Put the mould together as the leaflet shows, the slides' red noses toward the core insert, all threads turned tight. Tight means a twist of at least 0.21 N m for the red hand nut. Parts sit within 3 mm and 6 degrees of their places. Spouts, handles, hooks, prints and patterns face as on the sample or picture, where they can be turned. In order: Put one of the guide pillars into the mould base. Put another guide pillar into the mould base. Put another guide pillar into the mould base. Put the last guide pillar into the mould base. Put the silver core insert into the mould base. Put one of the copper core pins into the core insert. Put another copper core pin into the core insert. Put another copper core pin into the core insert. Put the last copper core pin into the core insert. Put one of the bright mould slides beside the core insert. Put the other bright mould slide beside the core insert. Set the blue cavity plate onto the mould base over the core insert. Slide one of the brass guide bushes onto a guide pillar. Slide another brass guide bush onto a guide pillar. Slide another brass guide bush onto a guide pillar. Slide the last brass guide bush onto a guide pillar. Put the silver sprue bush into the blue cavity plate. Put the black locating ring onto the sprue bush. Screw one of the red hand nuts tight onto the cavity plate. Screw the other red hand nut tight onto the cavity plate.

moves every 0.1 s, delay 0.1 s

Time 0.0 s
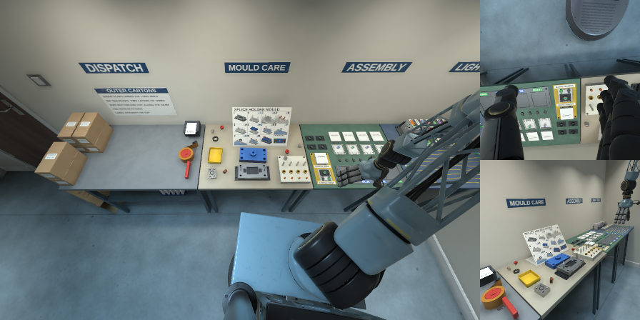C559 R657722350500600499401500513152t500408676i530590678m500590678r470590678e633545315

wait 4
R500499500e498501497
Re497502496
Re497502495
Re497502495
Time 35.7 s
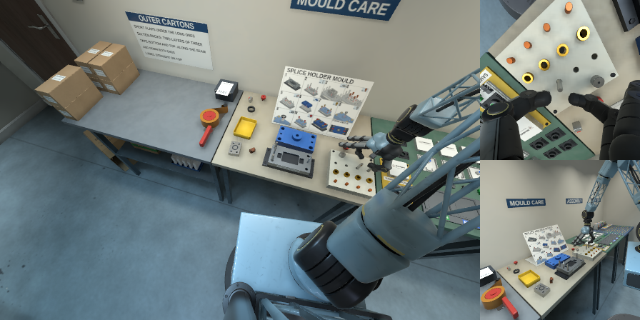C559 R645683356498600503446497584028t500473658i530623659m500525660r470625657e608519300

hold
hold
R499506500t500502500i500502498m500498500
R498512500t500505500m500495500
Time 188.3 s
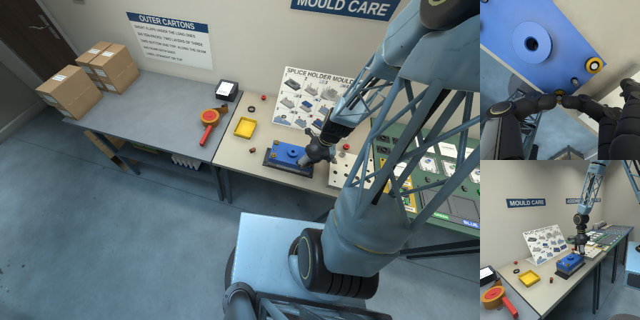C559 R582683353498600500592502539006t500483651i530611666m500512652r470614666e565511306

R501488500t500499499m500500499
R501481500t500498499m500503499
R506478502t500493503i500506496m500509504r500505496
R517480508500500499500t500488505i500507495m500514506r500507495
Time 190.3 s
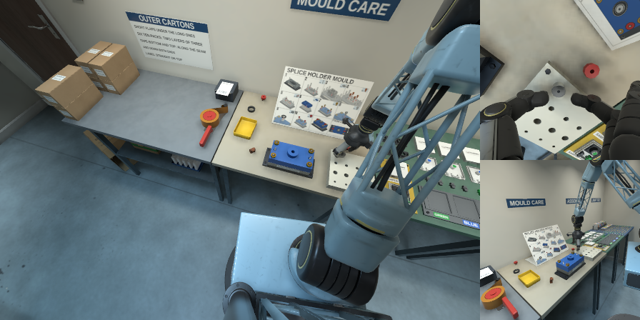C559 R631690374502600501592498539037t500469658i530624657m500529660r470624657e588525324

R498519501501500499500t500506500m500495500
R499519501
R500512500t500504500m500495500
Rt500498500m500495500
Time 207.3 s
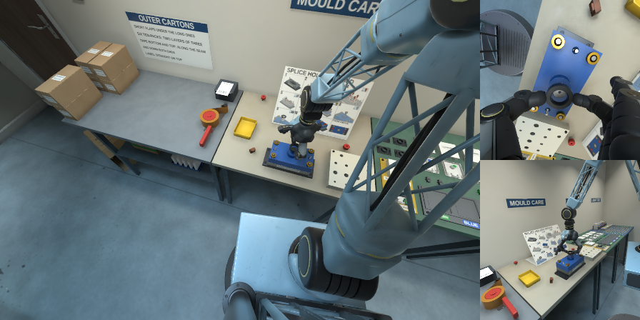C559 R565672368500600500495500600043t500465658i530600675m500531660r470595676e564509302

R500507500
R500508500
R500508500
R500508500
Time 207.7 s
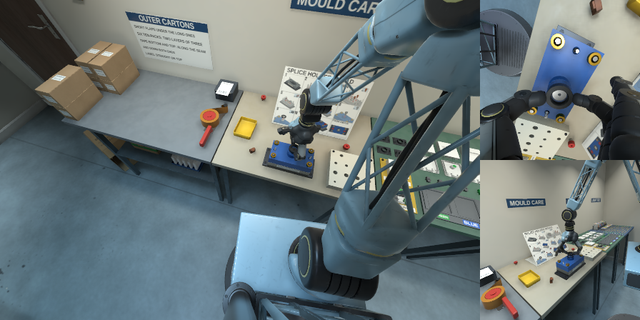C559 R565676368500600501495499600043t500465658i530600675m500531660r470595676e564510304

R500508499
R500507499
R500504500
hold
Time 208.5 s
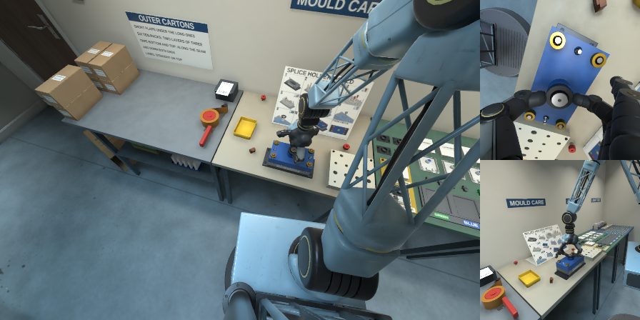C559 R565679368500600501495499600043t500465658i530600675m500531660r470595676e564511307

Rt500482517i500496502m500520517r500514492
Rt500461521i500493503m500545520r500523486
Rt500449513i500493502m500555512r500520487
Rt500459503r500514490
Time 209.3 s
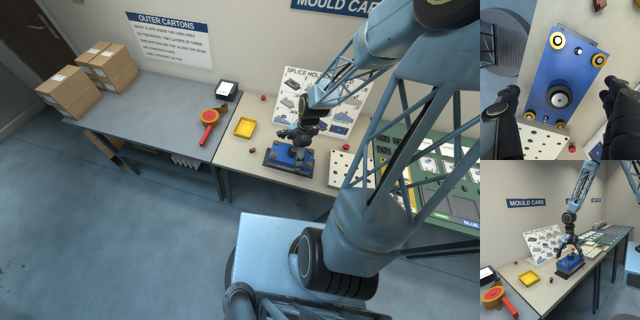C559 R565679368500600501495499600152t500409676i530591678m500589678r470623658e565511307

R500493500t500505500i500494500m500494500r500501499
R500486500t500509500i500492500m500490500
R500477500t500510500i500491500m500489500
R500473501t500510500i500490500m500490500
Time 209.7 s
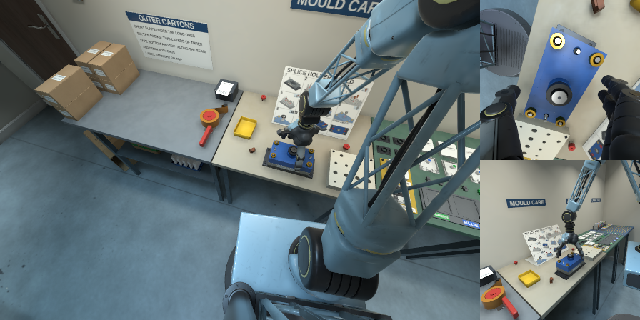C559 R565675368500600501495499600144t500415676i530583678m500582678r470624657e564509302

R497473507500498500500t500509500i500489500m500490500
R492478514500496500500t500507500i500489500m500489500
R487487524500493499500t500506500i500489500m500489500
R483495530500492499500t500506499i500489500m500489500
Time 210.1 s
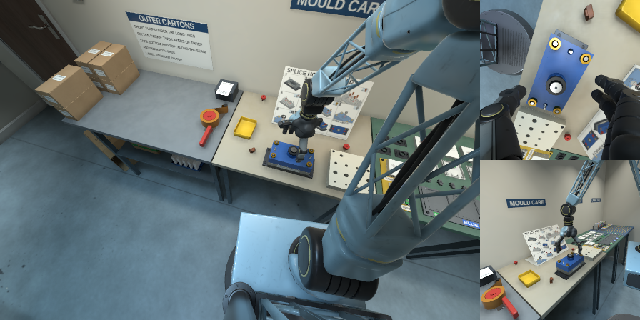C559 R562664374501600502489499599118t500425677i530568678m500567678r470625657e563507298

R481501534500491499500t500507499i500489500m500489500
R480504535500491499500t500508499i500489500m500488500
R481506534500490499500t500509500i500488500m500488500
R481507534501490499500t500509500i500488500m500488500
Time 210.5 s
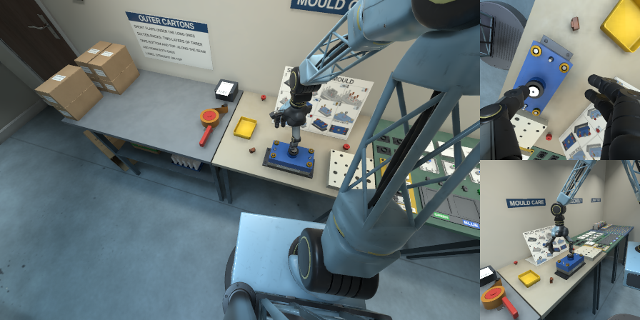C559 R555665386502600501478500598099t500432676i530557678m500555678r470625657e561512309

R481507534502490499500t500510500i500488500m500488500
R481507534502490499500t500510500i500488500m500488500
R482507535501489499500t500510500i500488500m500488500
R483507535501489499500t500510500i500489500m500495500
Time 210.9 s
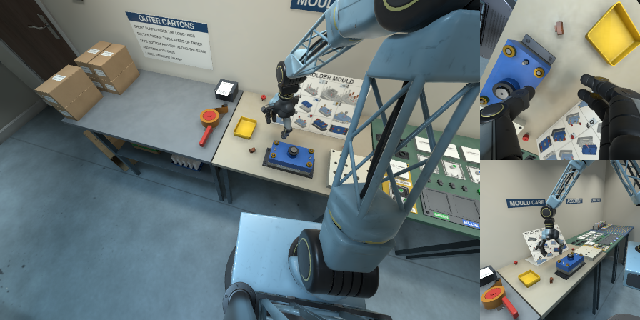C559 R547668400504600502464499593075t500443676i530542678m500541678r470625657e559518320

R483507535502489499500t500510500i500495500m500495500
R483507534502488499500t500511500i500496500m500496500
R483507535502488499500t500512500
R485507535502488499500t500512500
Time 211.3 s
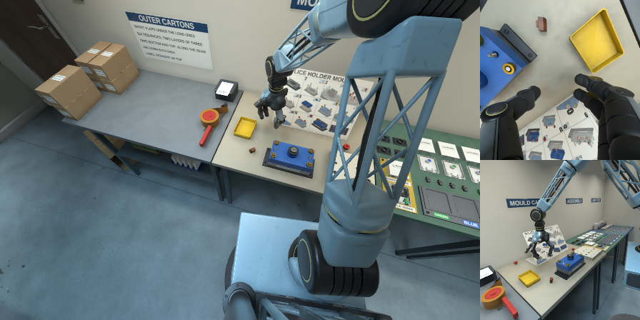C559 R540671415505600504448499586057t500454676i530535678m500535678r470625657e557525331

R485507535501489499500t500503499i500496499m500496499r500499501
R486507535501489500500t500512497i500488497m500489497r500495505
R486508536502488500500t500502500i500499500m500501500r500501500
R488508536502488499500t500503500i500500501m500500501r500501500
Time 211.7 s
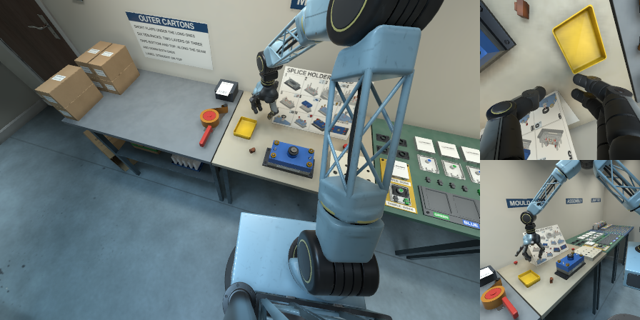C559 R534674430505600506435499576040t500464675i530527677m500528677r470623659e556534341

R488507537502488499500t500499501i500506501m500506501r500502498
R489507538502489499500t500500501
R492507538503489500500i500503500m500502500
R494507537503489500500
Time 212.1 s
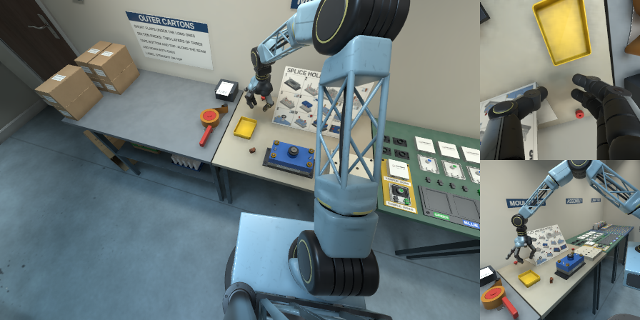C559 R528677446505600508423499564045t500464676i530532678m500533678r470624657e555544351

R498508538502489500500
R501508538502489499500
R507507537502490499500
R512506536502490500500
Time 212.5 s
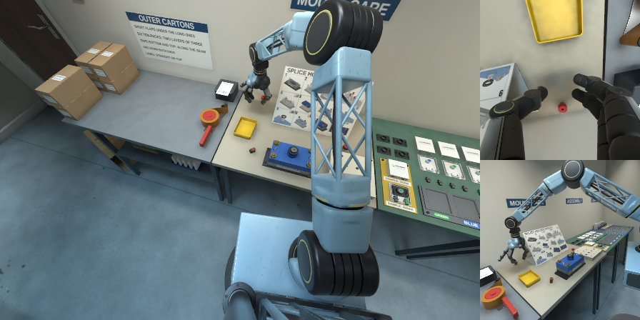C559 R528681462504599511414498550045t500464676i530533678m500533678r470625657e556556359

R518506535502490500500
R520508534502491500500
R519510531502492500500
R518512529502492500500
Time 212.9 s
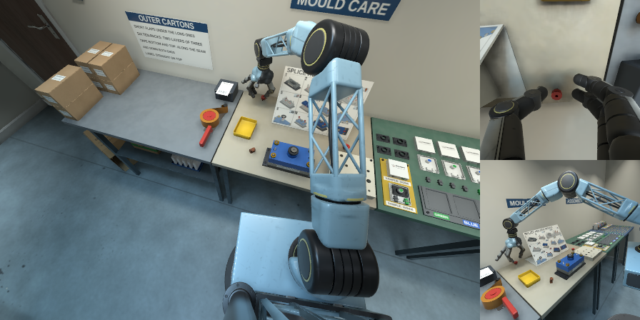C559 R535684478502599513407497536045t500464676i530533678m500533678r470625657e560569367

R515514522502494500500
R509514514502496500500
R503509506501497500500
hold
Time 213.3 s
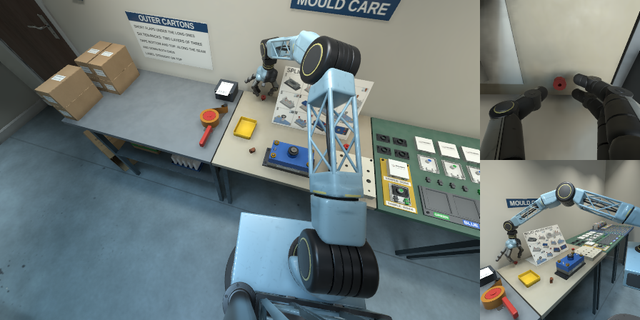C559 R540689484501599515405497530045t500464676i530533678m500533678r470625657e562577370

hold
R500499500
Rt500502500i500499500m500499500
R499506500t500505500i500495500m500495500
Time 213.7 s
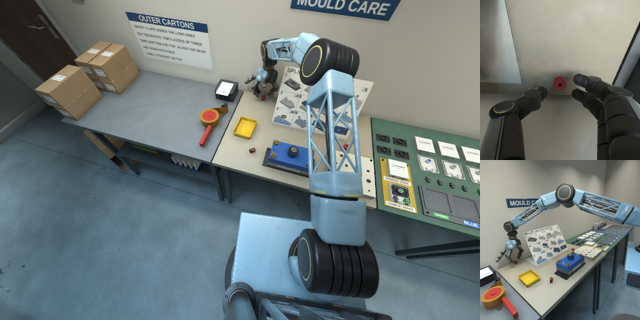C559 R540690485501599515404497529045t500465676i530533678m500533678r470625657e563577370

R499511500501500500500t500509500i500492500m500492500
R499516500t500505500i500491500m500490500
R500516499t500505500i500496500m500495500
R500513499t500502500i500500501m500500501
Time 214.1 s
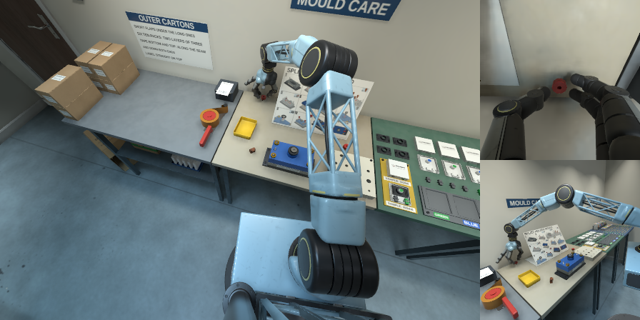C559 R540695485501599515404497529029t500471676i530524678m500524678r470625657e562579371

R500509500t500505499i500498500m500499500r500499501
R500505500t500509497i500494498m500494498r500494505
Rt500513496i500490497m500488496r500493506
Rt500512496r500493506
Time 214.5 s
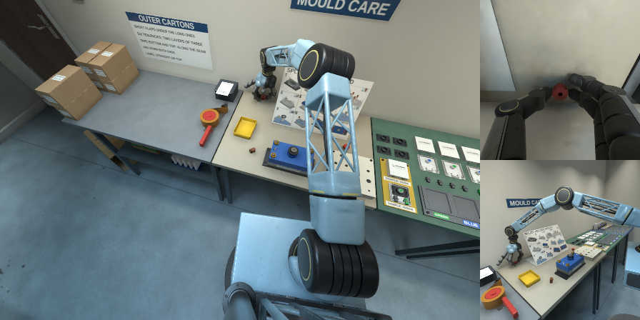C559 R540698485501599515404497529027t500474675i530521677m500525678r470622660e562581372

Ri500494498m500487496r500492506
Rt500511497m500486496r500492506
Rr500492506
Rr500492505
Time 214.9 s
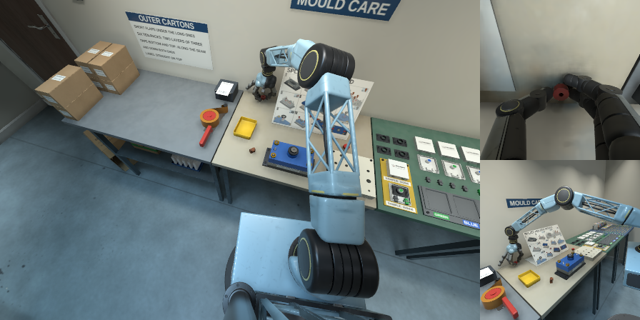C559 R540698485501599515404497529026t500476675i530514675m500526678r470613667e562581372

Rt500510497r500492505
R500497500t500509497m500488496
R500494500t500507498i500501501m500489497r500494503
R500488500i500502501r500495503
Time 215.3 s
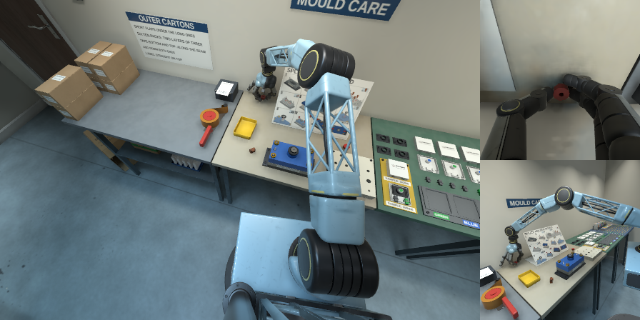C559 R540697485501599515404497529026t500476675i530514675m500526678r470604672e562580371

R499482498t500506498m500488496r500495502
R495473489i500502501m500489497r500496502
R490468476t500505499e502462483
R485470460m500488497r500496501e501451476
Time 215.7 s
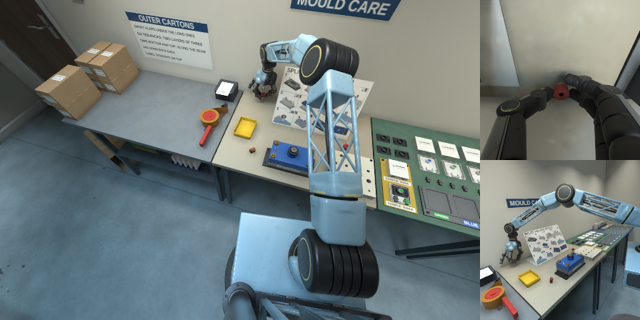C559 R538689482501599516404497529027t500476675i530516676m500526678r470598675e563570367

R482479448m500489497r500497501e499448471
R485484439i500501500m500491497r500497501e498446466
R491485433t500505499i500502501m500492498e500447463
R498486430t500504499i500503501m500493498e503450460
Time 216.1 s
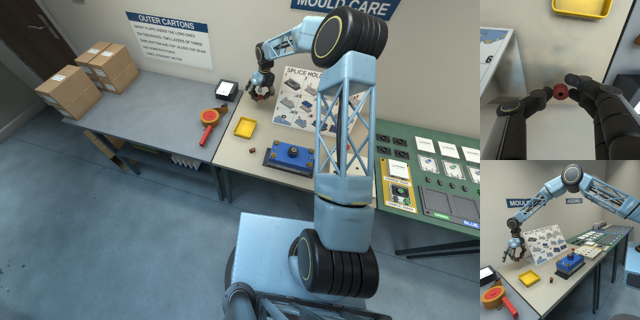C559 R532679456501599517404497529027t500475676i530517676m500525678r470595676e562548353

R503487430r500501500e504454459
R506486431t500503499m500494498r500502499e504457457
R509485431r500504498e504460456
R511486431m500493498r500504498e504463454
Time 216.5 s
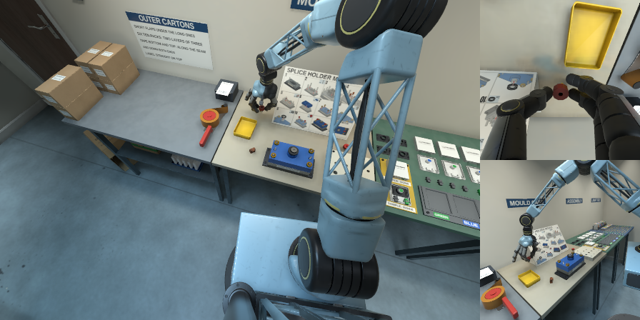C559 R533674431501599517404496529028t500474676i530519677m500526678r470596676e563529335

R513487431t500504499m500492498e504465453
R513487431t500505498i500499499m500491497r500499500e503468451
R513486432r500498501e502470449
R513488433t500506498m500491497r500497501e500474448
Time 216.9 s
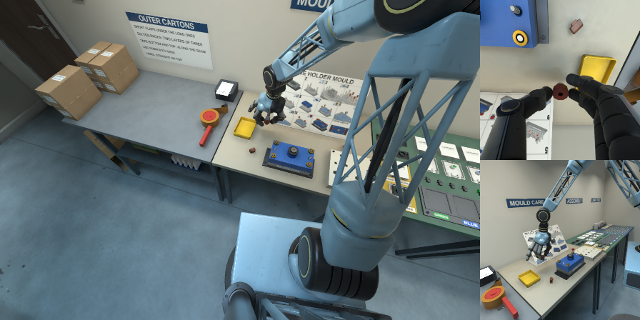C559 R539668399501599517404496529027t500474676i530519676m500525678r470597675e564514313

R513491434499501499500t500508498i500498500m500490497r500498501e499477450
R511499445t500510497i500496499m500488496e498484462
R508506459t500511497m500487496r500499501
R505508478t500509497i500498499m500489497
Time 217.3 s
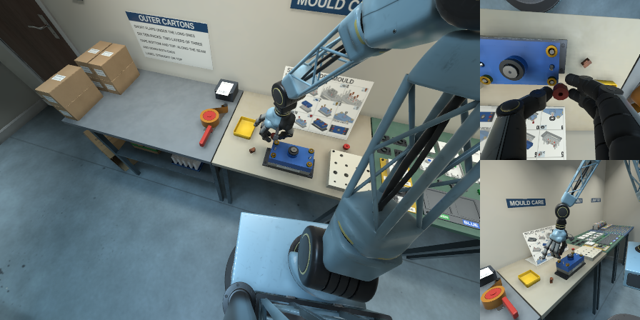C559 R543666377502599517405497530027t500475676i530516676m500525678r470596676e563507297

Rt500507498i500501501m500490498
Rt500506498i500502501m500491497r500499500
Rt500504499i500503502m500491498
R500500500499500500500t500503499i500503501m500492498
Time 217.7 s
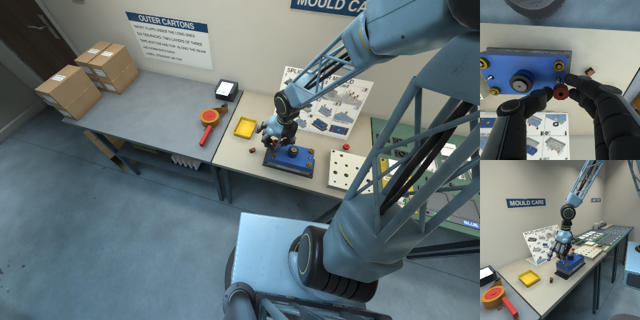C559 R544668373502599516405497530027t500475676i530516676m500526679r470595676e563507296

Ri500503501m500493498r500503499
R501503500t500502499i500503500m500494498r500507497
R503509501501500499500r500510495
R504513501501500498500t500503499m500492498r500510495
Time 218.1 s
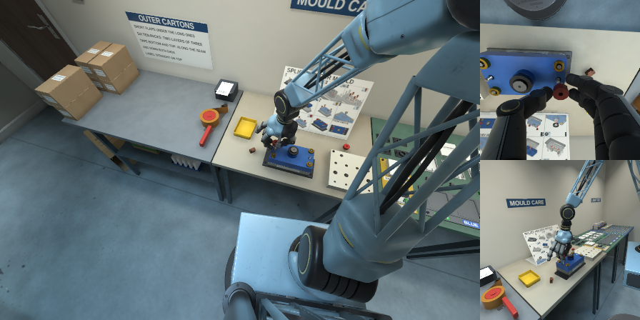C559 R544669374502599516405497530028t500474676i530519677m500525678r470599674e563507298

R502512501t500506498i500498499m500491497r500505497
R501509500t500509498i500496499m500488497r500499501
R501509499t500511497i500495499m500488496r500494503
R500508499r500493504
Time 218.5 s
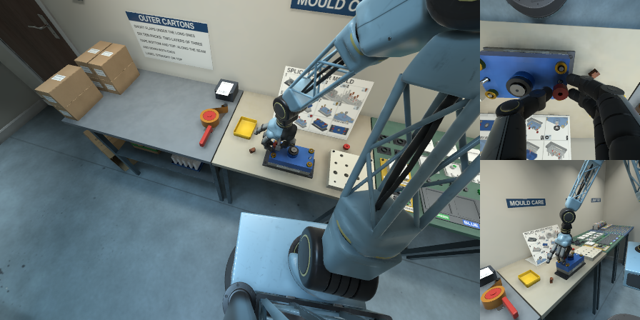C559 R545673374504599516405499530027t500475676i530518676m500525678r470604672e562509302

R499505500t500508498i500499500m500489497r500494503
R500501500t500506498i500501500m500491497r500495502
Rt500504499i500503501m500493498
Rt500503499i500504501r500499500
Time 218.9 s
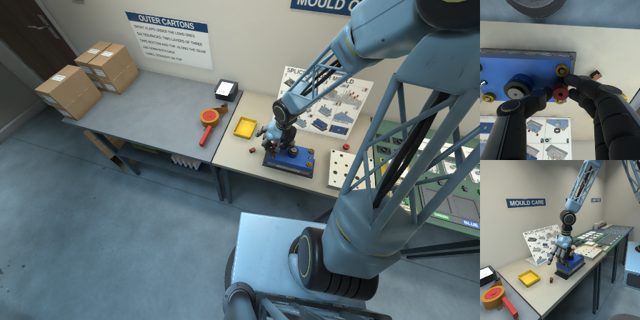C559 R545675374504599516405499530027t500475676i530516676m500525678r470597675e562509303

R500501501497500500500t500502499i500502500m500496499r500501499
R501501502489499502500t500501500i500499500m500499500r500501500e512507515
R501502499484499504500t500501500i500498499m500501500
R502502487488500504500t500499500
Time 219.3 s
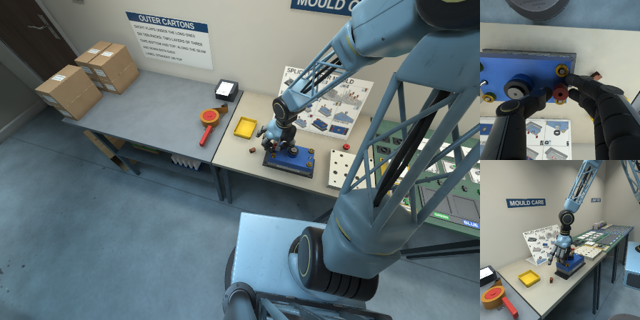C559 R546675374502600507404500529029t500474676i530518676m500526678r470597675e566512308

R505502481i500501500m500501500
R509500501t500498500
R513500529t500497500i500503500m500500499
R515501547
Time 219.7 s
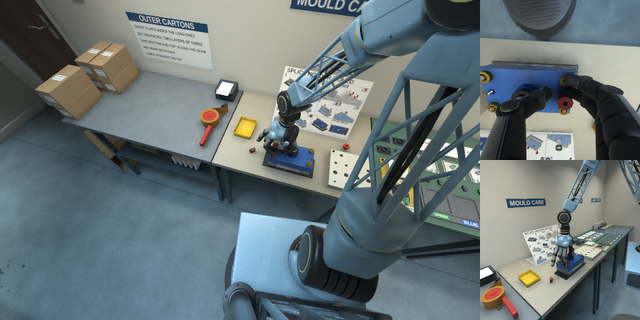C559 R548676372500600500404500529037t500473676i530518676m500533680r470597675e570513311

R513500541m500494498
R497500518i500490498
R478501487i500487497m500498500
R471499461i500490497
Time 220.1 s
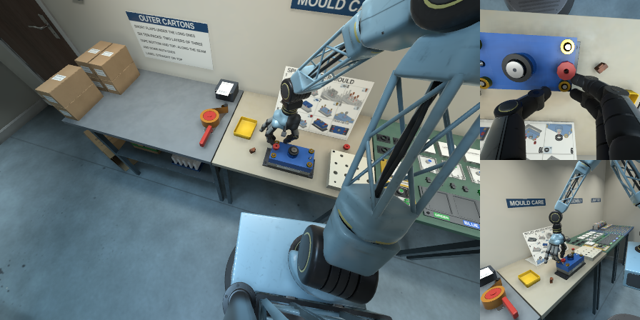C559 R547676383499600499405499530035t500471676i530524677m500529678r470597675e569516314

R481498454i500494498r500502499
R501500465t500504499i500503501m500499500r500509495
R515500486t500505499i500506502r500510494
R521500515i500507502m500499500r500516490
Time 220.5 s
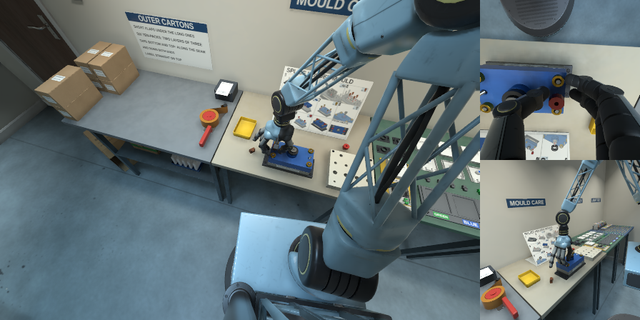C559 R544676368500600500404500530035t500470676i530519676m500528678r470601673e567511307

R518500535i500505501r500515490
R515500546i500504501r500512492
R512501540m500490499r500508494
R496500517i500494499m500496499
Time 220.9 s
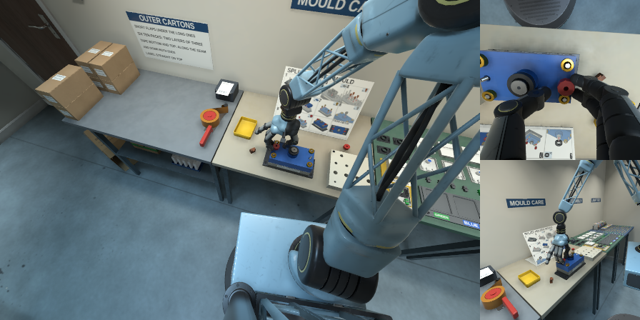C559 R550676381499600499404500530034t500471676i530533679m500528678r470618663e572516315

R477500487i500492499m500499500
R470499462i500496499
R481499454i500499500r500502498
R500500465i500501500r500502498
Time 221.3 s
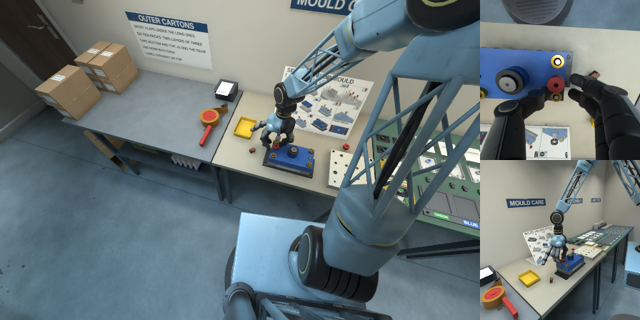C559 R543676374500600500405500530037t500466677i530525678m500526678r470621660e566512309

R515500486
R521500515r500502498
R519501535r500502499
R515500547r500502499
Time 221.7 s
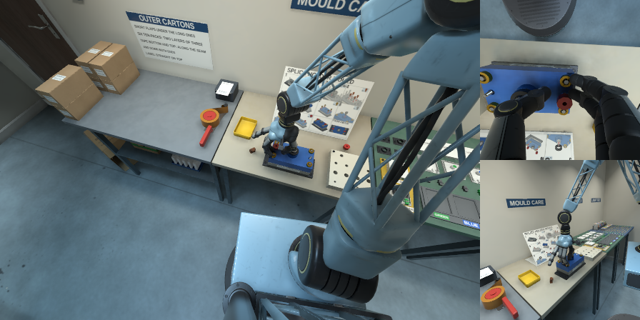C559 R547676372499600500404499529039t500471676i530526678m500534680r470623658e569513310

R512501541m500491498
R495500516i500494499
R476500486i500493499m500499500
R471499462i500497500
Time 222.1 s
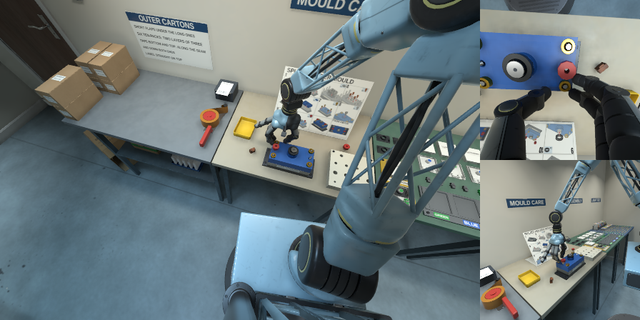C559 R547676383499600499405500530031t500471676i530528678m500526678r470625657e569515314

R482499455i500499500
R501500464
R514500486i500501500
R520500515
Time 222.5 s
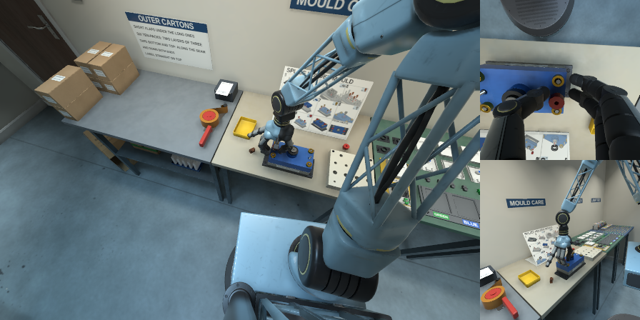C559 R545676368500600501404500530032t500471676i530526678m500526678r470625657e567511307

R518501535
R516500546m500496499
R512501540m500491498
R495500516i500494499m500497499
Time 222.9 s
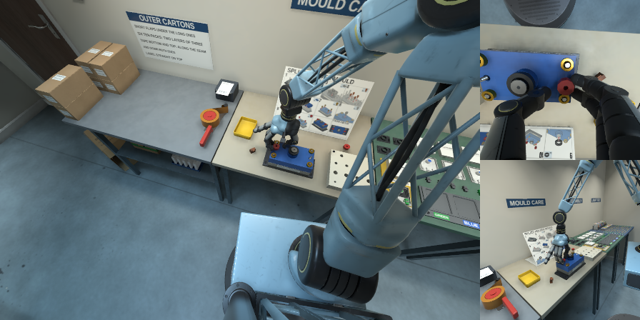C559 R550676381499600500404500530033t500471676i530534680m500528679r470625657e571516315

R476500487i500492498
R471499462i500497499
R482499454i500499500m500501500
R501500463
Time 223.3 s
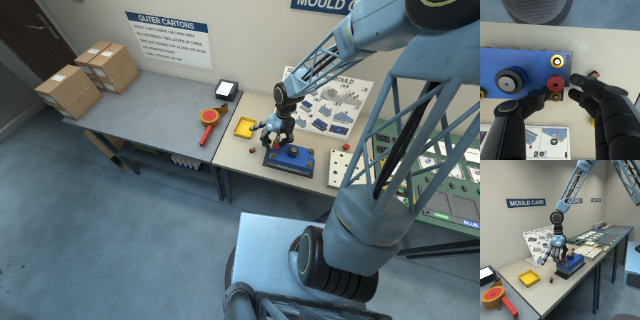C559 R543676374500600500405500530037t500466677i530526678m500526678r470625657e566512309

R514500486i500501500
R520500515
R518501535
R516500546
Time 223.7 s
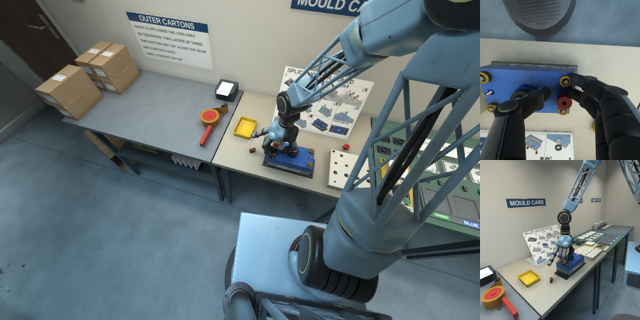C559 R547676372499600500404499529039t500471676i530526678m500534679r470625657e569513310

R512501540m500491498
R495500516i500494499m500496499
R476500487i500492499m500499500
R471499462i500497500
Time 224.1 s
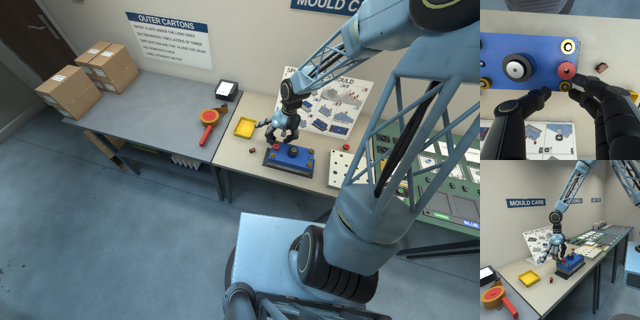C559 R546676381499600499405500530031t500471676i530527678m500526678r470625657e569515314

R482499454i500499500
R501500464
R515500486i500501500
R521500515
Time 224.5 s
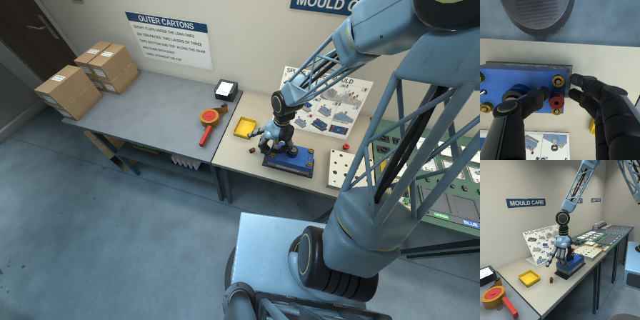C559 R544676368500600501404500530033t500470676i530526678m500526678r470625657e567511307

R518500535
R515500546
R513501540m500491498
R495500516i500494499
